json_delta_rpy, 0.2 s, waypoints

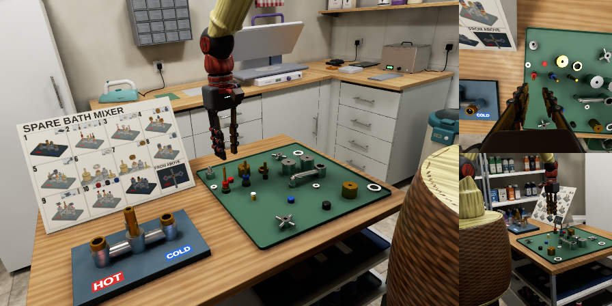R 625 162 152, -1 0 -100, 0 -100 0, 32. Base. Camera -20 533 486, 78 -46 -42, -54 -84 -7

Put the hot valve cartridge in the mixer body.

{"arm": {"position": {"x": 14.5, "y": 2.4, "z": -25.3}, "rotation": {"roll": -0.1, "pitch": -0.6, "yaw": 0.5}}, "base": {"forward": 0.1, "left": 0.1, "turn_left": 0.0}}
